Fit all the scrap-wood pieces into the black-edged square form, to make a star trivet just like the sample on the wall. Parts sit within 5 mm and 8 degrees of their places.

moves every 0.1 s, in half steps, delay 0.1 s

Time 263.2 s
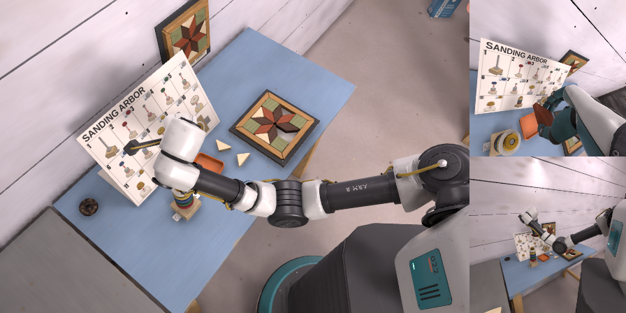C561 R477690368500600500480500598032t515523624i523570625m506570625r490541559l479540554e543690325

B501501424
B501501427
B501500432
B501500439
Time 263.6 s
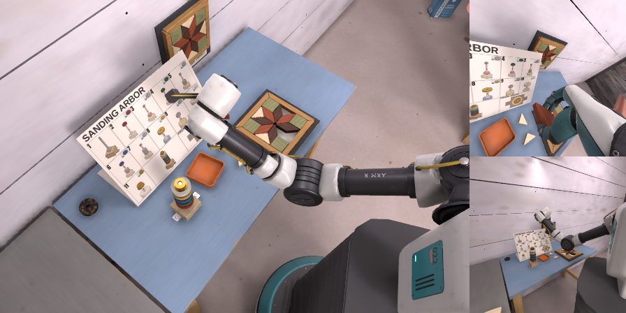C561 R501690394500600500502500600032t515523624i523570625m506570625r490541559l479540554e555690339

R501498497502500499500 B501501447
R501496497 B501501458
B500500470
B500500483
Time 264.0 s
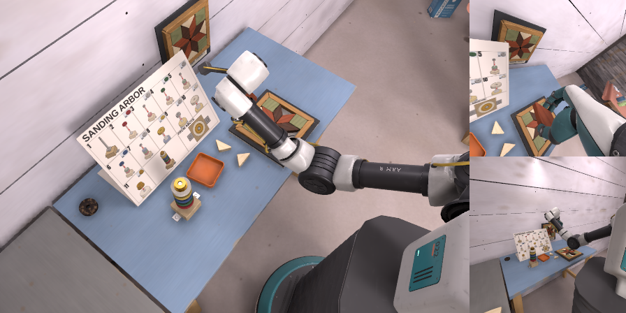C561 R517690408500600501515499599032t515523624i523570625m506570625r490541559l479540554e564690345

hold
hold
hold
hold
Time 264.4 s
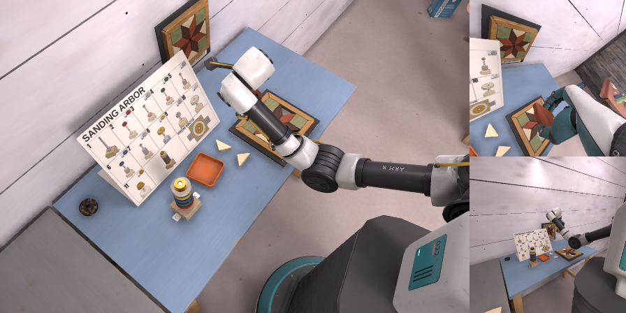C561 R519690409500600501516499599032t515523624i523570625m506570625r490541559l479540554e565690345

hold
hold
R505500509503504501500
R507504523503508501500
R515514539503510501500
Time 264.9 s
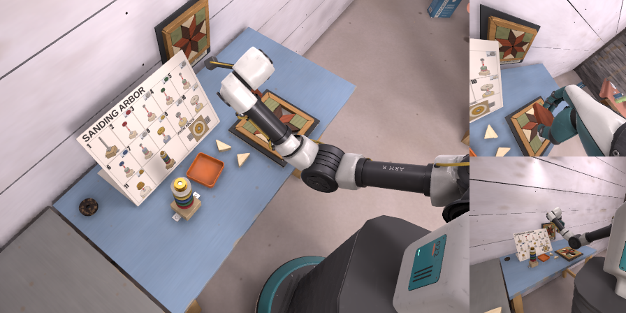C561 R519691411500600502519498598032t515523624i523570625m506570625r490541559l479540554e565690347

R523522551503510501500
R530530568503510501500
R535534577502512499500
R547532581502516499500
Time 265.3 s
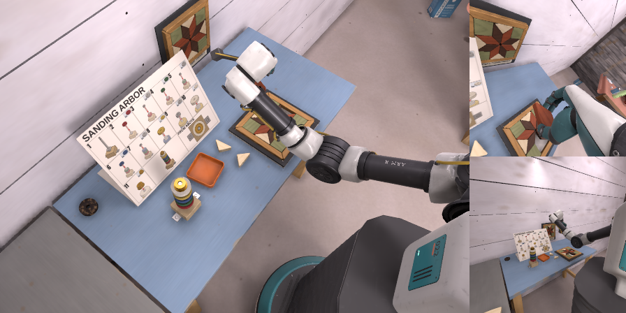C561 R524697424500600503526497597032t515523624i523570625m506570625r490541559l479540554e571691355

R558532570502522499500
R567542525502522499500
R568558476502520499500
R561574449502516499500
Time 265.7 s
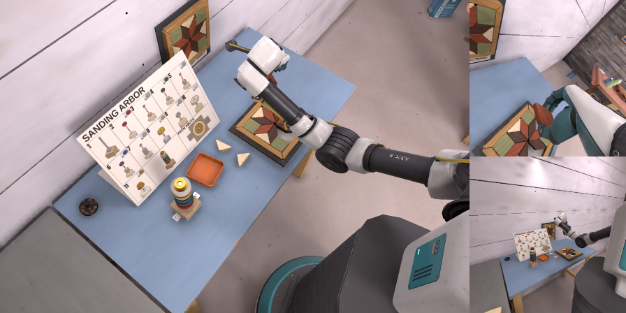C561 R537706431500600503539497592032t515523624i523570625m506570625r490541559l479540554e580696359

R552586447500512500500
R543596459500508500500
R539604471501508502500
R537606478499514503500
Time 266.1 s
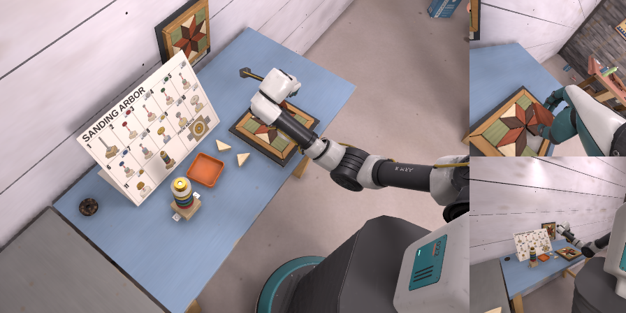C561 R546726423500600504546496589032t515523624i523570625m506570625r490541559l479540554e593709352

R537602478497518503500
R534590476496520501500
R530572476496520499500
R522548478497516499500
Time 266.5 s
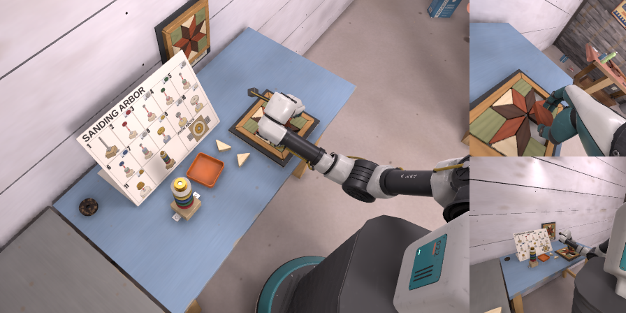C561 R553745419499600502557499582032t515523624i523570625m506570625r490541559l479540554e600715348

R516528484497510499500
R510512491499506498500
hold
hold
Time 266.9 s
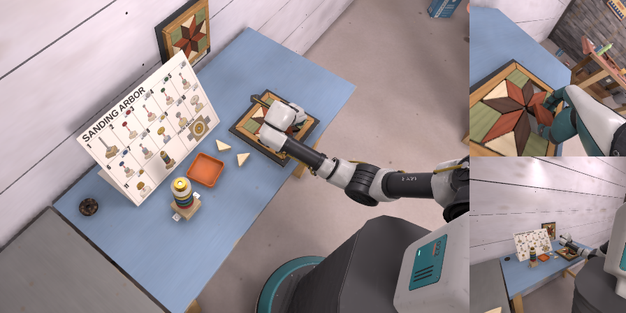C561 R555749417501600501562499579032t515523624i523570625m506570625r490541559l479540554e601716346

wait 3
Rt499504499i500497499m500498500
hold
R501496497501500502500
hold
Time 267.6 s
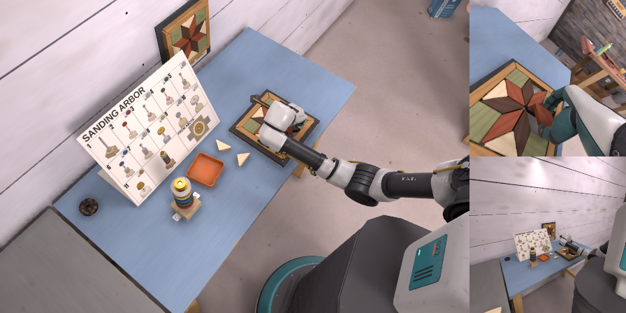C561 R555749417501600501561499579032t514523624i523569625m506570625r490541559l479540554e601716346

hold
R491502490
R483510487
R485512486
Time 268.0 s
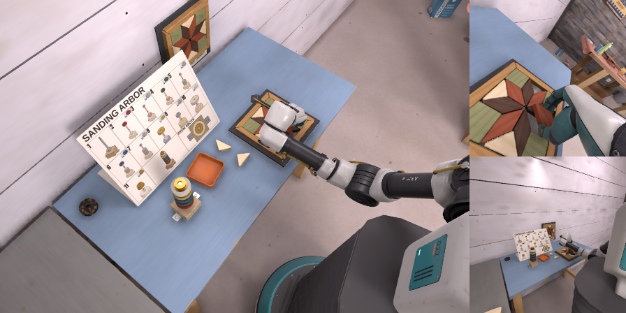C561 R554750416500600501561499579032t514523624i523569625m506570625r490541559l479540554e600716345

R494510494t501505500i500499500
R499510498500502500500
R502510499t501504500
Rt500501500i500499500m500499500
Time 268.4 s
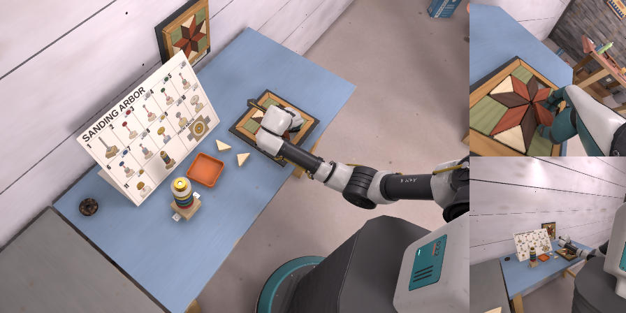C561 R553753415500600501562499578032t515523624i524570625m506570625r490541559l479540554e599716344

Rt499499500i500501500m500501500
Rt500497500i500503500m500503500
hold
hold
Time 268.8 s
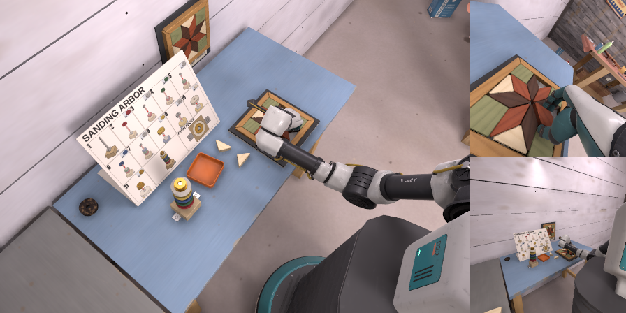C561 R553753415500600501562499578036t514521625i524572625m506572625r490541559l479540554e599716344

Ri500501500m500502500r500500502l500500502
Ri500501500r500499504l500500503
Ri500501500r500499504
Rr500500502
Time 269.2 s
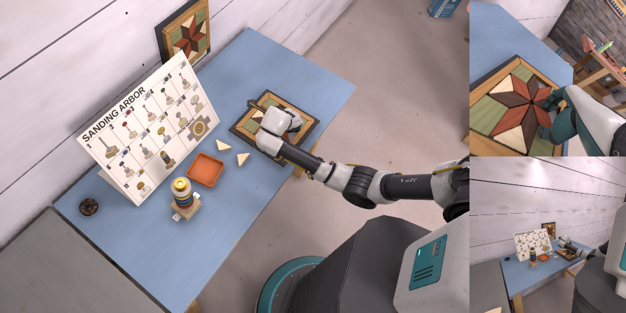C561 R553753415500600501562499578039t515520624i524573625m506574625r490541562l478540556e599716344

Rr500500501l500499501
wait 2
R499484498l501500501
R497470497500498500500t500494500i500506500m500505500r500500501
R487464494500490500500t500492500i500508500m500508500l501500501
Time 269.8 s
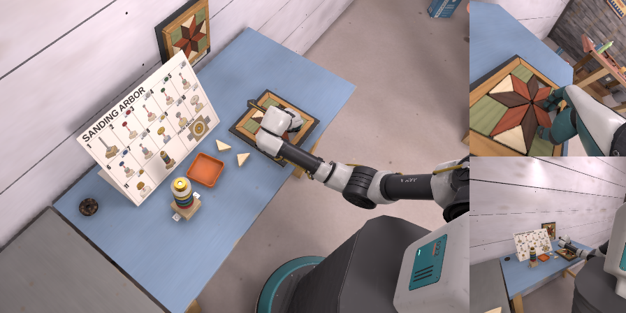C561 R553752415500600501562499578040t515520624i524574625m506575625r490540564l478539558e599716345

R476468491500482500500i500507500r500500501l500500501
R462480487500474500500r500500501
R451490486502468499500r500500501l500500501
R446496484500464500500
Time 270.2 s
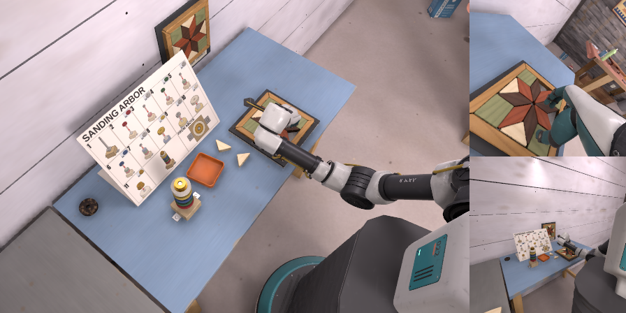C561 R547747414500600501551499586055t514512624i524582625m506582626r490540565l478539559e596715342

R444496482500462500500
R442496483500460500500
R442498483500460500500
R442498483501460502500
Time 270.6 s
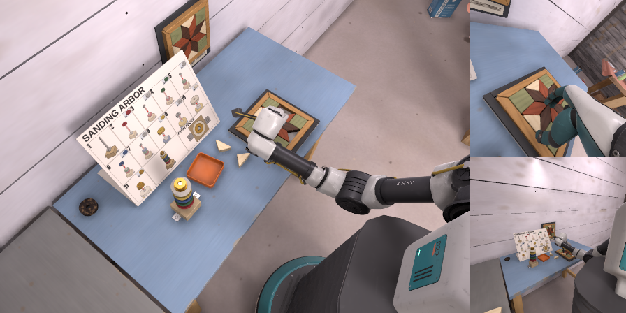C561 R535747411501600501526499596055t514512624i524582625m506582626r490540566l478539559e591715339

R442496483501460502500
R442496483501460502500
R442496483500460500500
R444498484500462500500
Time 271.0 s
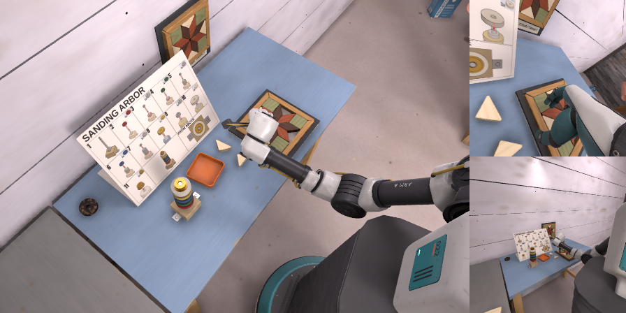C561 R523747408500600501499499600055t514512624i524582625m506582626r490540566l478539559e588713337

R443496485501462502500
R442496483501460502500
R442496483500460500500
R444498482500460500500
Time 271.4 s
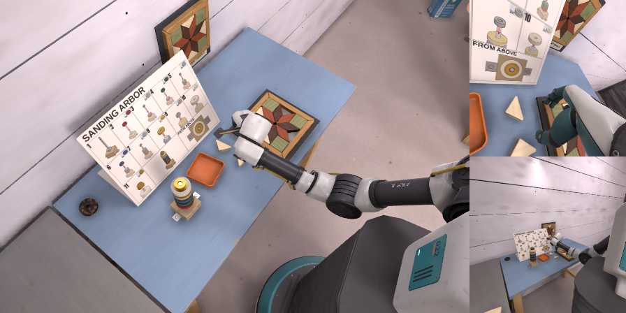C561 R512747405500600500472500596055t514512624i524582625m506582626r490540566l478539559e583711336

R444500484501462502500
R451506484501466502500
R460510488501472502500
R474514492500482500500
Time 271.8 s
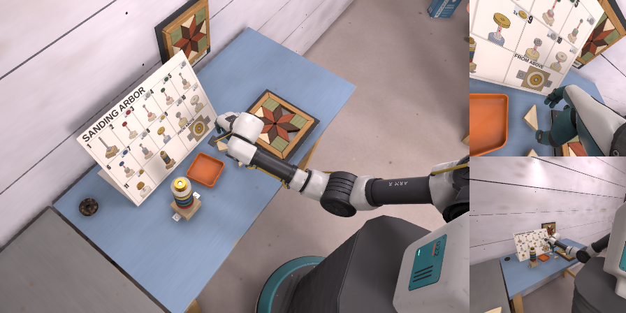C561 R501749403500600501449500586055t514512624i524582625m506582626r490540566l478539559e579708337

R486512494500490500500
R494508496
R499502496501498502500
hold
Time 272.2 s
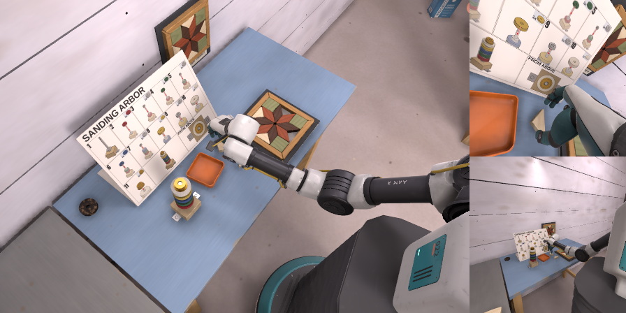C561 R498752402501600500443500582055t514512624i524582625m506582626r490540566l478539559e578707337

hold
hold
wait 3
R502506499
R503518501t501504500i500495500m500495500
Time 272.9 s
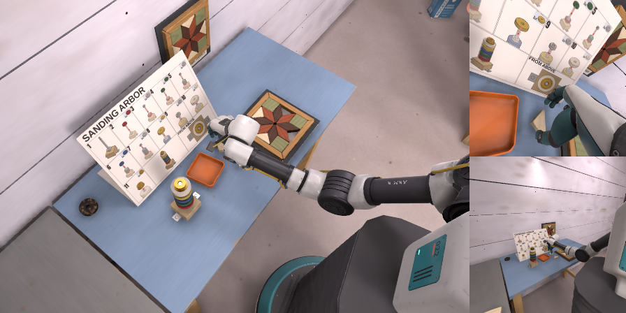C561 R498752402500600501443499582055t514512624i524582625m506582626r490540566l478539559e578707337

R503526501i500498500m500498500r500500499l501500499
R502526499t500504500i500496500m500496500r500500501l501500500
R501520497t500504500i500495500m500495500
R501512497t500504500m500495500r500500501
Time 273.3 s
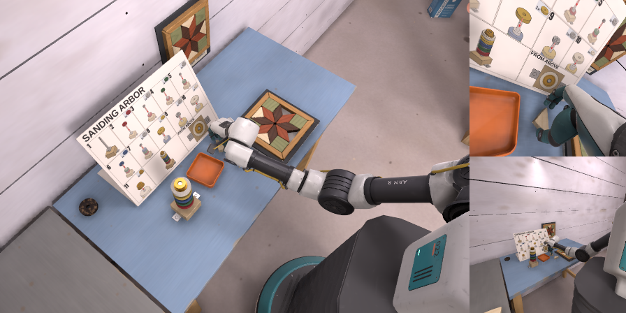C561 R498757403500600500443500582047t515516624i524578625m506578626r490540566l479539559e579707337

R501504497t500504500i500496500m500496500
Rr500500499
Rr500500497l500500499
Rt500503499i500498499m500498499l500500498
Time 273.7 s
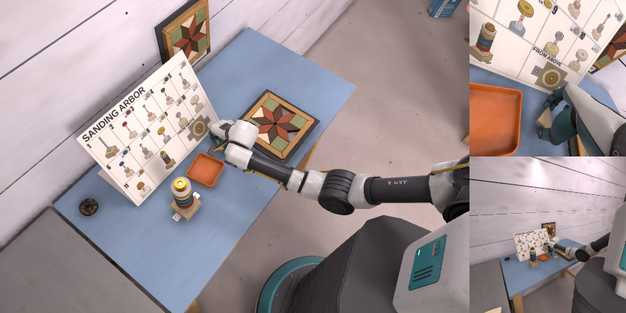C561 R498759403500600501443499582039t515519625i524574626m506574626r490540566l479539559e579708337

hold
Ri500498500r500500498
Rl500500499
hold
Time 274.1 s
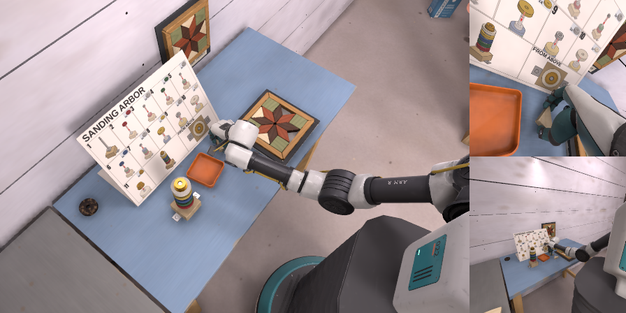C561 R498759403500600501443499582037t515520624i524572625m506573625r490540563l479539557e579708337

Rt500502500
hold
hold
R501482497
R501468497
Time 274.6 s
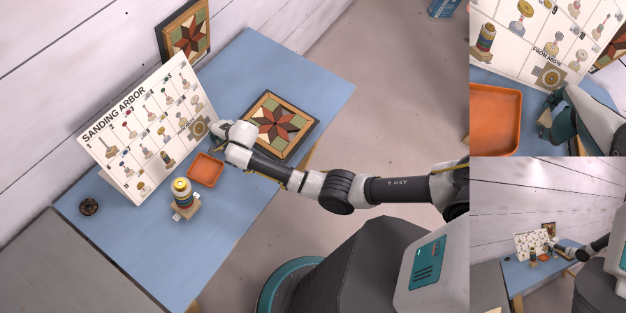C561 R498759403500600501443500582037t515520624i524572625m506573625r490540562l478539557e579708337

R506452500
R517442507500502500500
R542444524500504500500
R567454539500506500500
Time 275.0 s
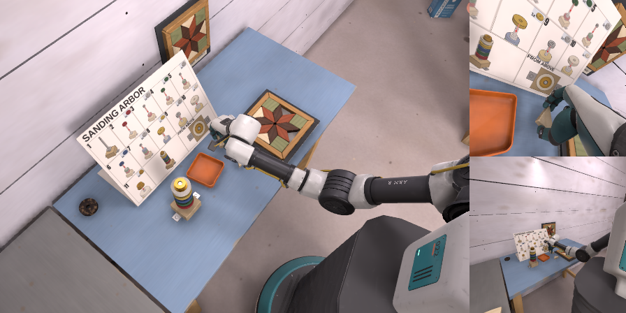C561 R500749404500600501443499582037t515520624i524572625m506573625r490540562l478539557e581709338

R589472555501506497500
R597486561499506498500
R601494564500508500500
R600496562500508500500
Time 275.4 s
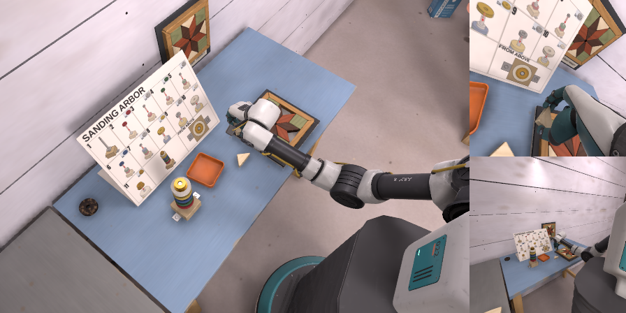C561 R518745415500600501447500585037t515520624i524572625m506573625r490540562l478539557e595713347

R602496562500508500500
R602494562500508500500
R602496564500508500500
R600498562500508500500
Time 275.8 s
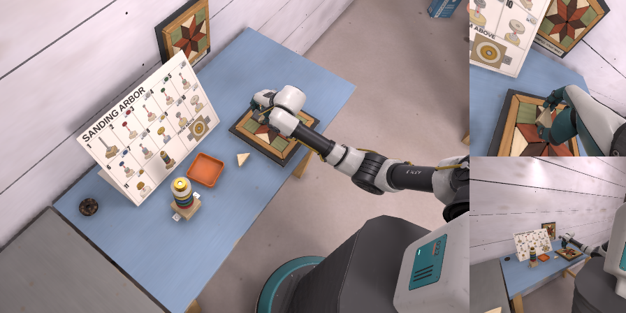C561 R538745428500600501452499588037t515520624i524572625m506573625r490540562l478539557e614713358

R587504554
R568510541500504500500
R547514527500504500500
R528514516
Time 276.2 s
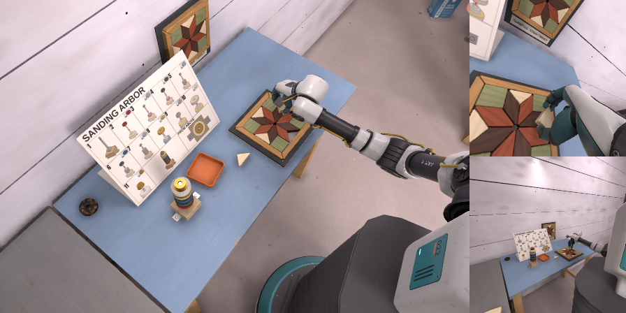C561 R554747438500600500455499589037t515520624i524572625m506573625r490540562l478539557e628709366

R513508506
hold
R499498498
hold
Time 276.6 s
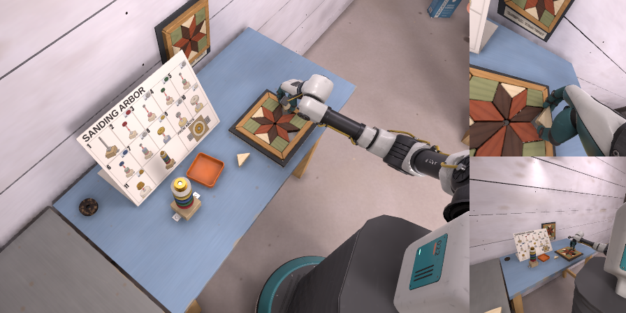C561 R557749440500600500456499590037t515520624i524572625m506573625r490540562l478539557e630709366

hold
hold
R501496497
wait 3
R499502498502508499500
R499508496500516500500
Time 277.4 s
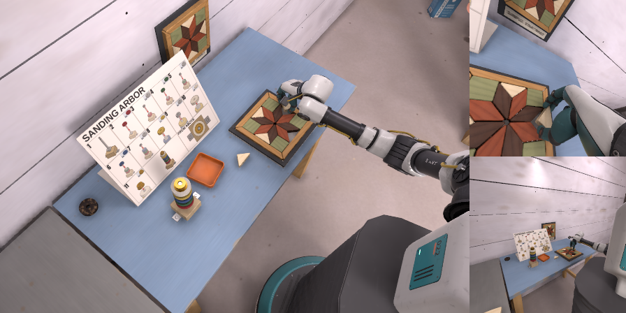C561 R557749440500600501457499590037t515520624i524572625m506573625r490540562l478539557e630709366

R498512494500514500500
R499512496
R501510497
R501508497m500498500
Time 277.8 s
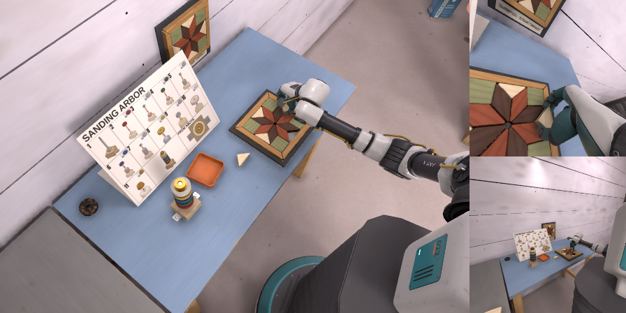C561 R557752440500600501463499593037t515520624i524572625m506573625r490540562l478539557e627710364

R501506497t500501500i499501500m501500500r500500501
Rt500498500i500504500m500503500r500500502l500500502
Rt500496500i500505500m500505500l501499502
Rt500495500i500505500m500504500r500500502l500500502
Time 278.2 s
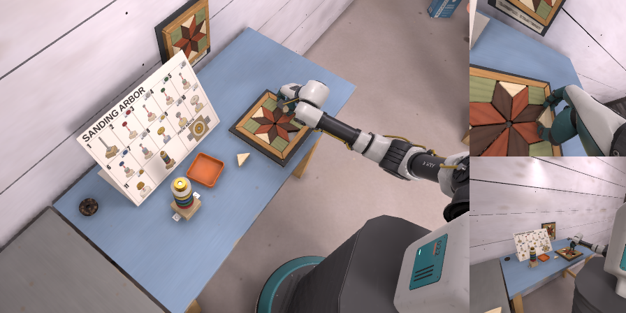C561 R557753440500600501463499593042t515519624i524576625m506576625r490540564l479539558e627711363

Rr500500502
Ri500501500l500500501
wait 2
R499482498
R496468495500498500500t500501500
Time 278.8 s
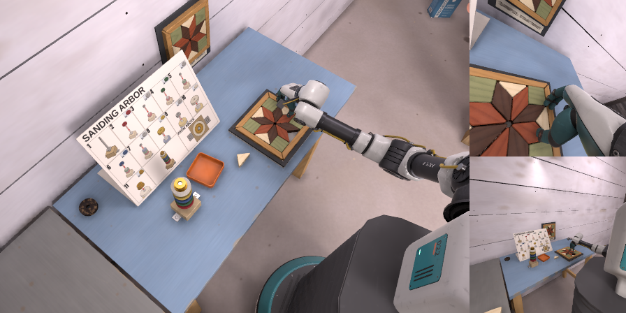C561 R557753440500600501463499593048t515515624i524578625m506578625r490540566l478539560e627710364

R485464480500494500500t500503500i500498500m500499500r500500499l501500499
R470470459500488500500t500501500i500499500m500500501r500501500l501500500
R450480436500480500500t500503500i500498500m500498500r500500499l500500499
R437490422500474500500t500501500i500499500m500499500r500500501l500500501
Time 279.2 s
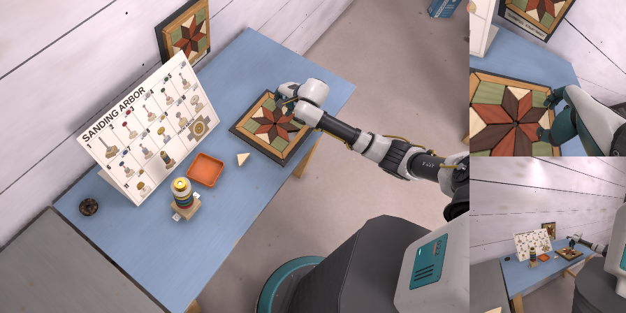C561 R551747433500600501456499590045t515517624i524577625m506577626r490540566l479539559e625712362

R429496411500472500500
R423498405500470500500
R423498403500470500500
R425498404500470500500
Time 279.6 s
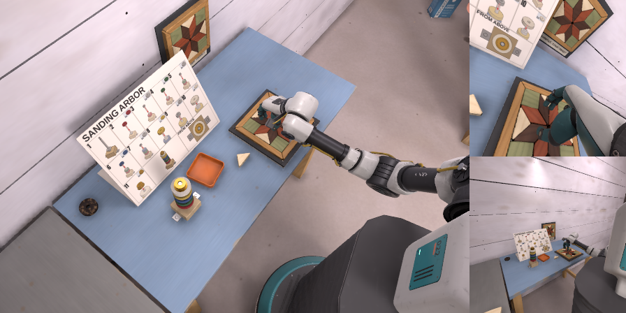C561 R536747415500600501438499579043t515518624i524576625m506576625r490540566l479539560e615718350

R423498405500470500500
R426502406500470500500
R436508418500474500500
R449512434500478500500
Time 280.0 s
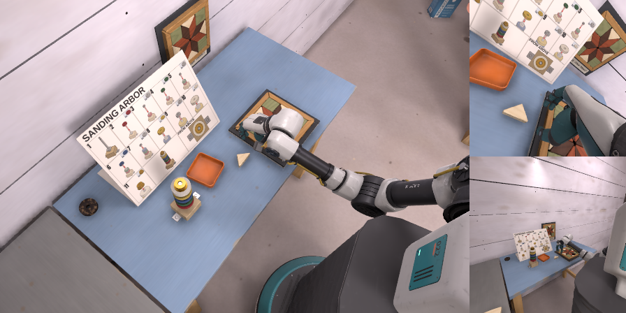C561 R522748397500600501424499565043t515518624i524576625m506576625r490540566l479539560e603720336

R464514455498486501500
R479514473500492500500
R491508486500496500500
R498504494
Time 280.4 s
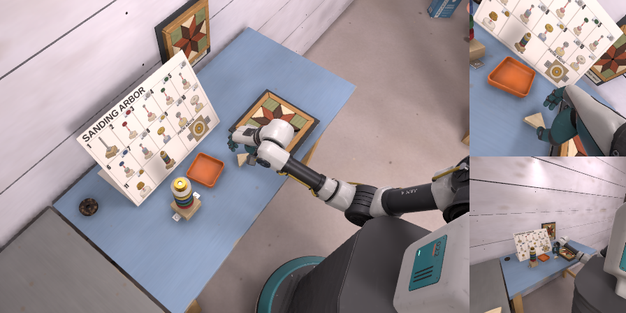C561 R516751391500600501419500559043t515518624i524576625m506576625r490540566l479539560e599720332

hold
hold
R501496497
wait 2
R501506497
R501516497t500503500i500496500m500496500
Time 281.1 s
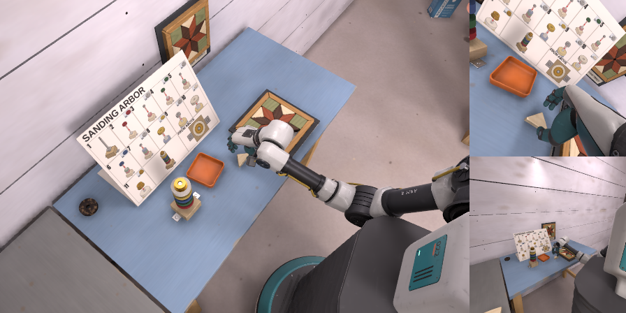C561 R516752391500600501419500559043t515518624i524576625m506576625r490540566l479539560e599720332

R501524497t500504500i500498500m500498500r500500499l500500499
R501526497i500496500m500496500
R501520497t500504500i500495500m500495500
R501512497i500495500m500495500
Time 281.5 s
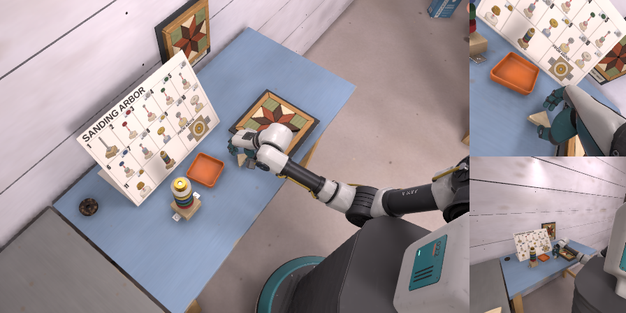C561 R516757391500600501419500559036t515522624i524572625m506573625r490540566l479539559e600720331

R501504497t500503500m500496500
hold
Rt500505499i499497499m500497499r500500498l500501498
Rt500501500i500499500m500499500r500500501l501500500
